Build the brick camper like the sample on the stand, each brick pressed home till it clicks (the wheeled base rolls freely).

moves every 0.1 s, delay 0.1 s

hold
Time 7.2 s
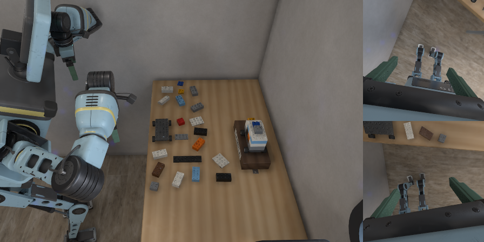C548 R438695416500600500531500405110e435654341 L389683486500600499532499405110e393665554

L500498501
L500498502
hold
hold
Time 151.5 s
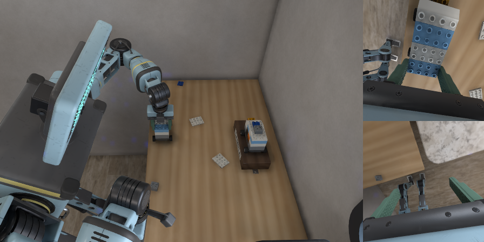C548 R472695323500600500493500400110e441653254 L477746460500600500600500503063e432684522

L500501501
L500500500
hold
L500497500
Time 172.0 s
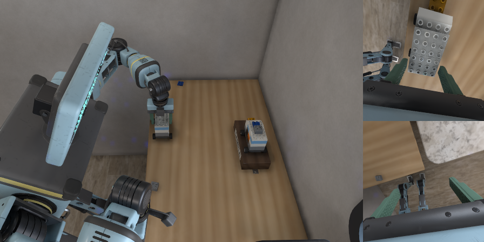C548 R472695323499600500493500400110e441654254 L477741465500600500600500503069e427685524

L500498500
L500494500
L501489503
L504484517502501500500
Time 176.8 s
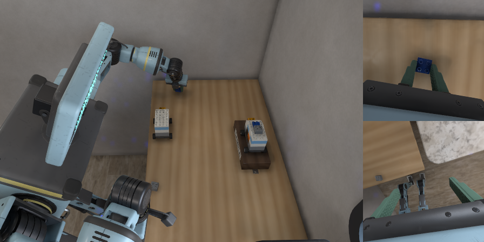C548 R472695323499600500493500400110e441654254 L496761543508594534598500478031e418686526

L498508489
L500510497
L500508500
L500505500
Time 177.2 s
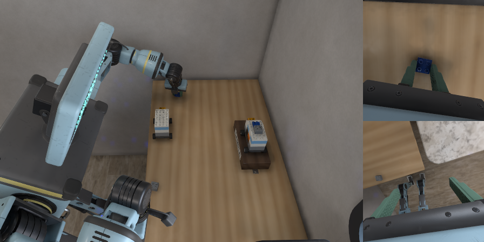C548 R472695323499600500493500400110e441654254 L495764538507594533598500479031e418687526

hold
hold
hold
L500500500500499499513
L500498500
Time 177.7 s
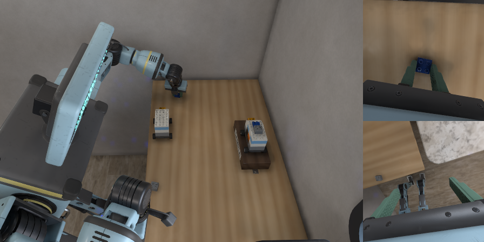C548 R472695323499600500493500400110e441654254 L495765538507594533598500479031e419687526

L500493500500500500500
L500487500499500501486
L500487499493500502500
L500490498486500503500
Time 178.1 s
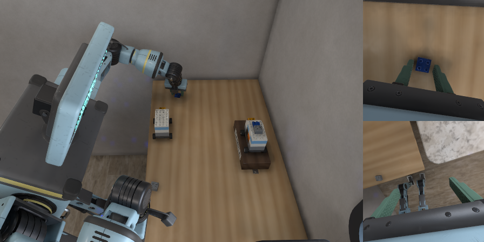C548 R472695323499600500493500400110e441654254 L495762538507594533598500479043e418686526

L500491499483501503500
L500491500483501503500
L501493500485500503500
L501497500488500503500
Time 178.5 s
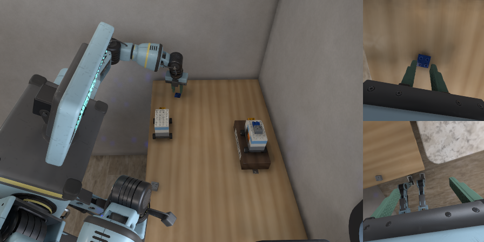C548 R472695323499600500493500400110e441654254 L495758538503599511598500479030e418686526

hold
L500500500498500500500
hold
hold
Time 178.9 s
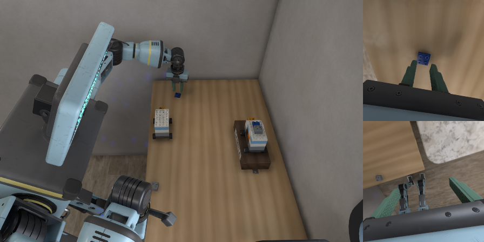C548 R472695323499600500493500400110e441654254 L495757538500600500598500479030e420686526

L500507501
L500514502
L500517501
L500516500
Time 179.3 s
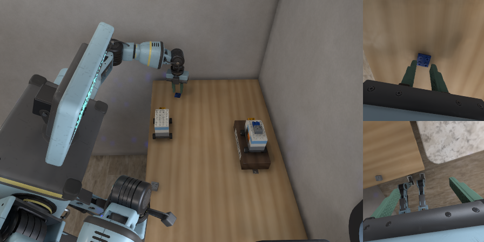C548 R472695323499600500493500400110e441654254 L495760538500600500598500479030e421687526

L500511500
L500506500501499500470
hold
hold
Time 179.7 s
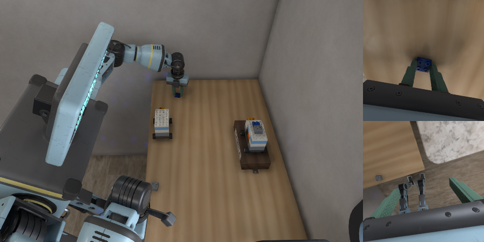C548 R472695323499600500493500400110e441654254 L495765539500600500598500480026e422688525

hold
L500501500
L500494500
L499484498
L496469490500498500500
